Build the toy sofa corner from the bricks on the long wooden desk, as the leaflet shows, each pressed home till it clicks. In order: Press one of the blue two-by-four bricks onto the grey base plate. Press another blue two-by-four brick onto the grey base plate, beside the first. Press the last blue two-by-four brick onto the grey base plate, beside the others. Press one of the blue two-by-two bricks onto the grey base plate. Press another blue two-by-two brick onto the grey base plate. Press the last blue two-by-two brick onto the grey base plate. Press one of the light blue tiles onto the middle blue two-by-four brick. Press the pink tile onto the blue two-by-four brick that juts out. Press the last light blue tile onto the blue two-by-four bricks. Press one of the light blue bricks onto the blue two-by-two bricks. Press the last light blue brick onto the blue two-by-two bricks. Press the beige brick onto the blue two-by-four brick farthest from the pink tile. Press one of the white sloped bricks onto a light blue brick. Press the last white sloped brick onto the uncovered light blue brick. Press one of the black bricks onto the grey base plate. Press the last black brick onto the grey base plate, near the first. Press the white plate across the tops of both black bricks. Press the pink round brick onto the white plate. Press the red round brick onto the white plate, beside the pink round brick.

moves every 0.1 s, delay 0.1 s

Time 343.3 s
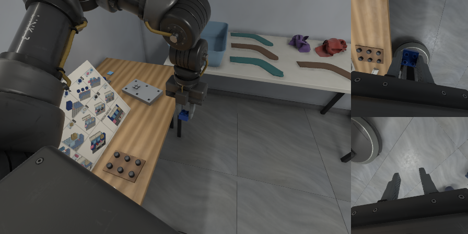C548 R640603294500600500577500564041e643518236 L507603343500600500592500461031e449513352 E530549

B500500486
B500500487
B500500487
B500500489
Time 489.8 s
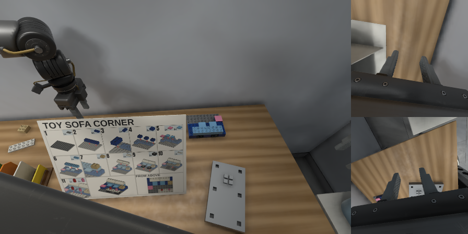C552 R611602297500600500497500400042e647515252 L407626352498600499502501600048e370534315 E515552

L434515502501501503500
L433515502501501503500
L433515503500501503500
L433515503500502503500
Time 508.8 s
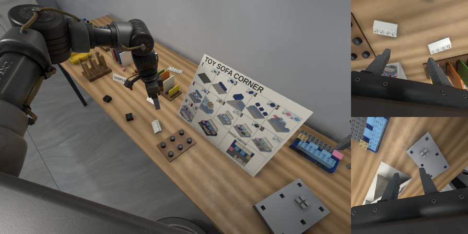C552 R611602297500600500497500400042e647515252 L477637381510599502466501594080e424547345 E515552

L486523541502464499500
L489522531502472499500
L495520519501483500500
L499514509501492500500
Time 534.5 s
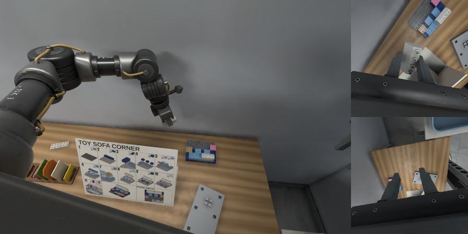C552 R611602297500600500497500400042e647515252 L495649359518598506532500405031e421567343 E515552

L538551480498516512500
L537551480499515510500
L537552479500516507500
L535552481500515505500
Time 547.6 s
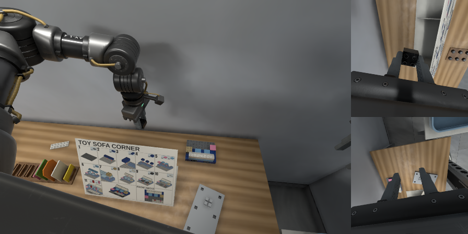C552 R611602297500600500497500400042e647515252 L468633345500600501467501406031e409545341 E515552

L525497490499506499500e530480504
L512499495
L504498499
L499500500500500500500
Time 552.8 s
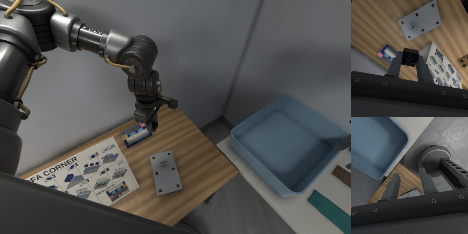C552 R611602297500600500497500400042e647515252 L478632342500600500460500408031e422537344 E515552

hold
hold
hold
B500500500
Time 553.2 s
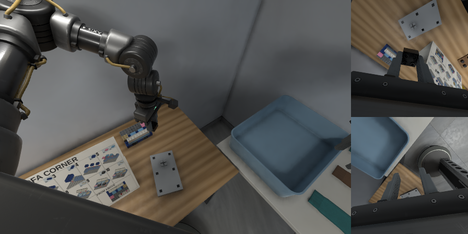C552 R611602297500600500497500400042e648515252 L478632342500600500460500408031e423537344 E515552

R500501500 L500501500
R499505500e500505500 L499505500e500505500
R499511500e500511500 L499511500e500511500
R500517500e500518499 L500517500e500518500
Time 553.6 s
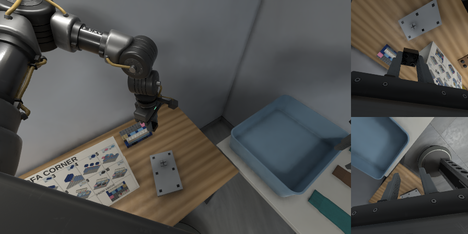C552 R611602297500600500497500400042e647515252 L478632342500600500460500408031e423536344 E515552

R501521500e500522500 L500521500e500522500
R501526500e501525501 L500526500e500525500
R500527500e501524502 L500527500e501525501
R499523500e500521501 L500523500e501522500
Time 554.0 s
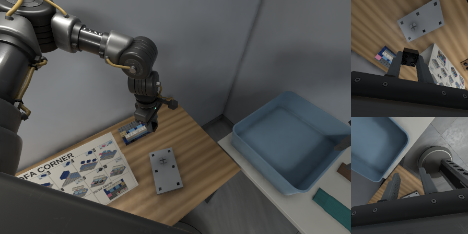C552 R611603297500600500497500400042e647515252 L478633342500600500460500408031e422536344 E515552

R499520500e500520500 L500521500e500521500
R499518500e500520499 L500519500e500520500
R500521499e500522499 L500521499e500522500
R500522500e500523499 L500522500e500522500
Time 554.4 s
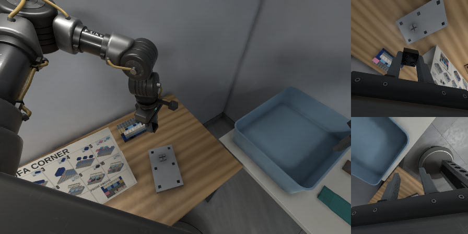C552 R611603297500600500497500400042e648515252 L478633342500600500460500408031e423537344 E515552

R500525500e500525500 L500525500e500525500
R500525500e500525500 L500525500e500525500
R500524500e500524500 L500524500e500524500
R500523500e500523500 L499523500e500523500
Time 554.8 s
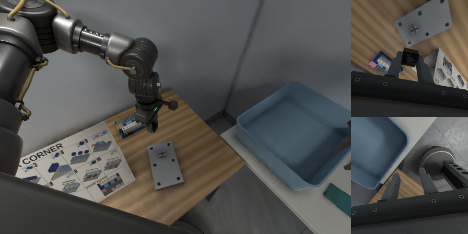C552 R611604297500600500497500400042e647515252 L478633342500600500460500408031e423537344 E515552

R500523499e500523500 L499523499e500523500
R500522499e500523500 L500522499e500523500
R500521500e500522500 L500521500e500522500
R500520500e500521500 L500520500e500521500
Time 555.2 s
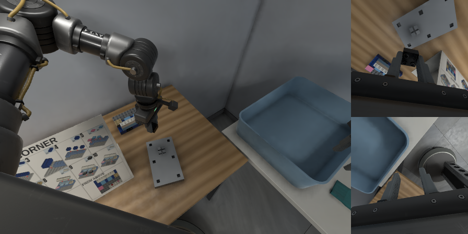C552 R611604297500600500497500400042e648515252 L478633342500600500460500408031e423537344 E515552

R500521500e500520500 L500521500e500520500
R499520500e500520500 L500520500e500520500
R500520500e500521500 L500520500e500520500
R500519500e500520500 L500519500e499520500
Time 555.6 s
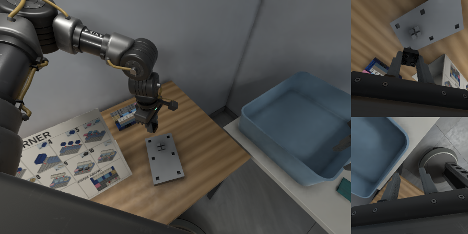C552 R611604297500600500497500400042e648515252 L478633342500600500460500408031e423537344 E515552

R500517500e500518499 L500517500e500518500
R500512500e499515498 L500513500e499514499
R500507500
hold
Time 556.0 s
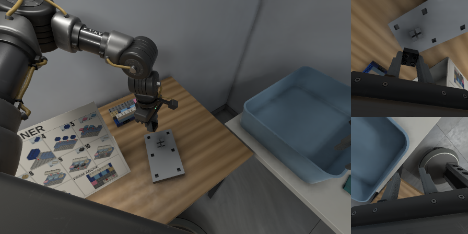C552 R611602297500600500497500400042e647515252 L478632342500600500460500408031e423536344 E515552

hold
hold
hold
L493502508500495500500
L485502517500490500500
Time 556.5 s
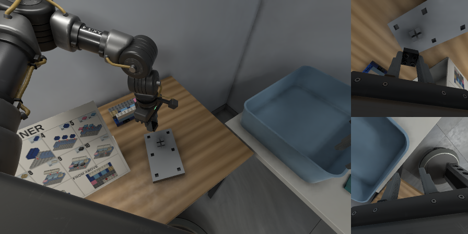C552 R611602297500600500497500400042e647516252 L478632342500600500460500408031e423537344 E515552

L475503529500484500500
L467504538500479500500
L464505543500477500500
L463505544500476500500
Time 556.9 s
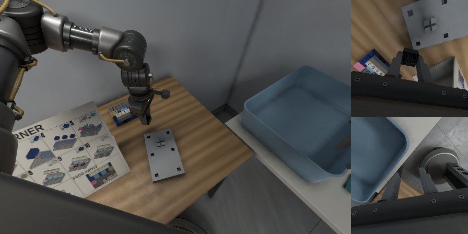C552 R611602297500600500497500400042e647516252 L469633352500600500479500402031e415538342 E515552

L463505544501476500500
R500500499 L463505544501475500500
L463504544501475500500
L463505544500475500500
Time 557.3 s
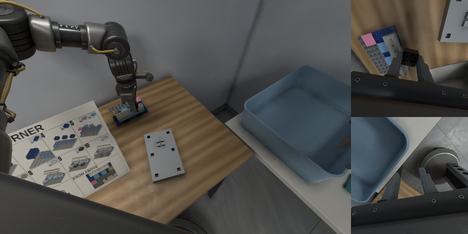C552 R611602297500600500497500400042e647516252 L454635370501600500513500401031e407541340 E515552

L463509543500476501500
L465515542501477501500
L472526535501482501500
L480535525501487500500
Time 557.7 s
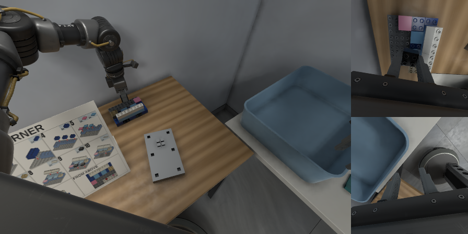C552 R611602297500600500497500400042e648516252 L439638387500600499545499411031e407545341 E515552

L490534513501493500500
L497526505
L501514501
L501505500
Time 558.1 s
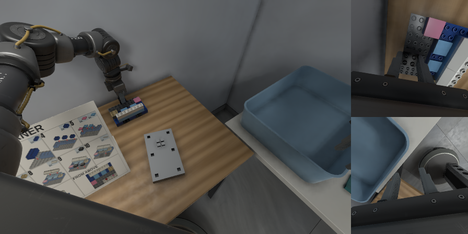C552 R611602297500600500497500400042e648516252 L433651393500600500556500417031e412554342 E515552

L501500500500500500500
hold
hold
L500503500
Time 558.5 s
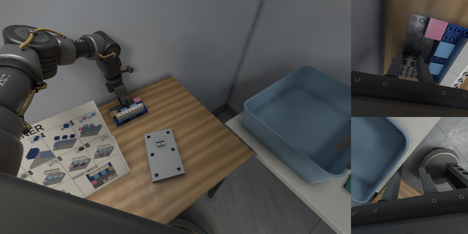C552 R611602297500600500497500400042e647516252 L434652394500600500556500417031e413555342 E515552

L500506499
L500507499
L500505500
L500504500
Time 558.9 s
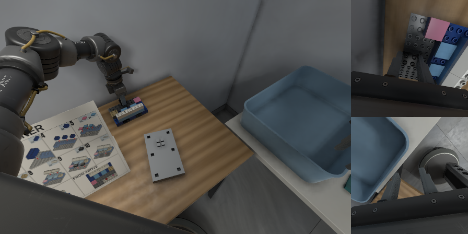C552 R611602297500600500497500400042e647516252 L434654394500600500556500417031e413557342 E515552

L500504500
L500505500
L500505500
L500507500
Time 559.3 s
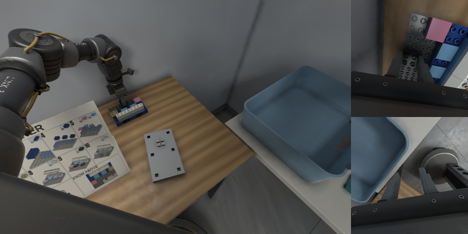C552 R611602297500600500497500400042e647516252 L434655394500600500556500417031e414558343 E515552

L500509500
hold
hold
hold
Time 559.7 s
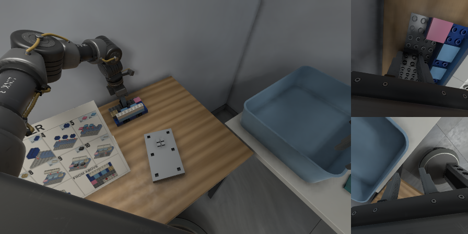C552 R611602297500600500497500400042e647516252 L433656394500600500556500417031e414558343 E515552

L500503500
L500501500500500500511
L500500500
hold
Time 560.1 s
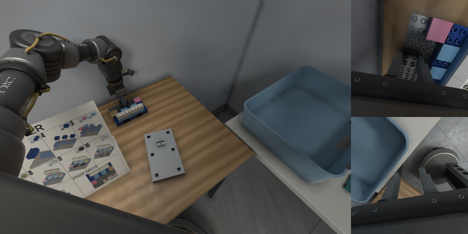C552 R611602297500600500497500400042e648516252 L434656394500600500556500417031e414558342 E515552

hold
L500498500
L500490500
L501479498500501500500
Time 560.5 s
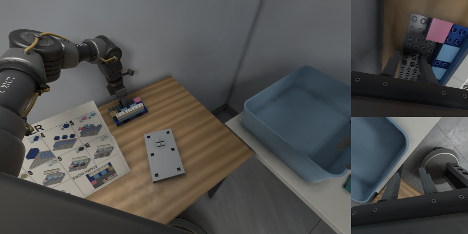C552 R611602297500600500497500400042e647516252 L434655394500600500556500417042e414558342 E515552

L507467491500505500500
L514461481500510500500e485468496
Re501501500 L522464472499516500500
L528471466499520500500e487474495
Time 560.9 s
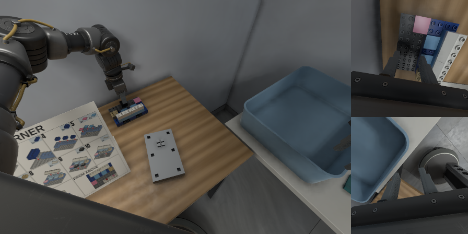C552 R611604297500600500497500400042e648517252 L437644389500600500549500413042e409551341 E515552

L530481461499522500500
L532481461500522500500
L532485459499522500500
L532487459499523500500
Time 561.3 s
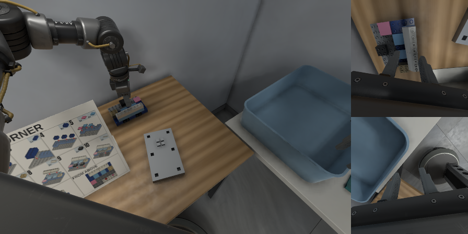C552 R611601297500600500497500400042e648516252 L450633374500600501520501402042e405540339 E515552

R500500500 L533489459499523500500
L534489459499523500500
L533489459499523500500
L533488459500523500500
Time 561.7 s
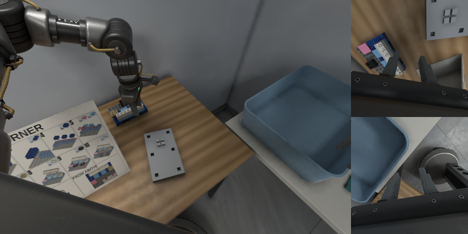C552 R611601297500600500497500400042e648516252 L463628358500600500488500401042e409536340 E515552

L532488460500523500500e526487505
L533488459499524500500e530486505
L533488459499523500500e536480503
L533489459499523500500e541478501
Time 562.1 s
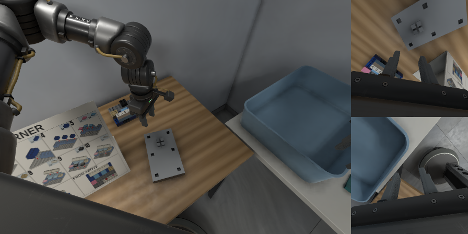C552 R611602297500600500497500400042e648516252 L476624342500600500457500410042e419532342 E515552

L533488459499523500500e542479500
L532489460499522500500e542486499
L530489462500521500500
L526490468500519500500
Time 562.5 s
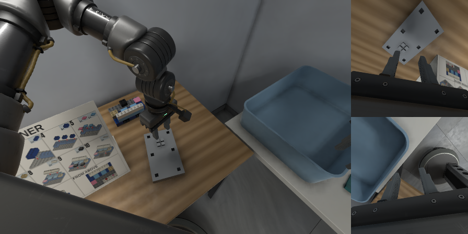C552 R611602297500600500497500400042e647516252 L490619325500600500431500428042e436524343 E515552

L520492475499515500500
L514495482499510499500
L507498491500505499500
L502499497
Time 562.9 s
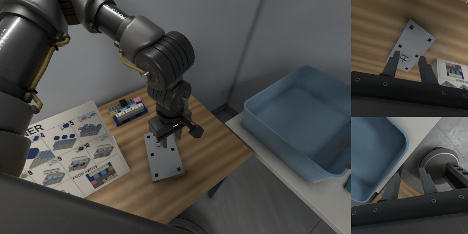C552 R611602297500600500497500400042e647516252 L497616316500600500419500442042e448521342 E515552

hold
hold
hold
B500500502
B500500507
